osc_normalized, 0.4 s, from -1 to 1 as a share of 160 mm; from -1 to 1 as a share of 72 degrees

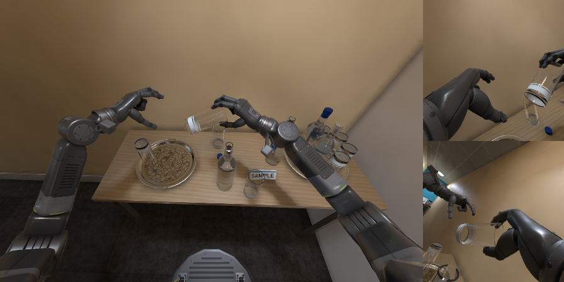R 520 -29 346, 40 80 -45, 26 37 89, 56, tips 15 12 125, 24 84 126, 7 84 125, -10 43 56, -22 42 51. L 524 192 362, 45 -58 -68, -75 16 -64, 90, tips 15 6 124, 24 -99 125, 7 -99 125, -10 -40 66, -22 -39 60. Base. Head 0 47. Camera 76 0 699, 67 0 -74, 0 -100 0

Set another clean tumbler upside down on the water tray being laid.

[0.008, 0.136, 0.209, 0.215, 0.047, -0.008, 0.14, 0.000, 0.000, 0.000, 0.000, 0.000, 0.000, 0.000, 0.000, 0.000, 0.000, 0.000, 0.000, 0.000, 0.000, 0.000, -0.025, -0.158, 0.151, -0.184, -0.034, -0.026, -0.88, 0.000, 0.000, 0.000, 0.000, 0.000, 0.000, 0.000, 0.000, 0.000, 0.000, 0.000, 0.000, 0.000, 0.000, 0.000, 0.000, 0.000, 0.000, 0.000, 0.000]
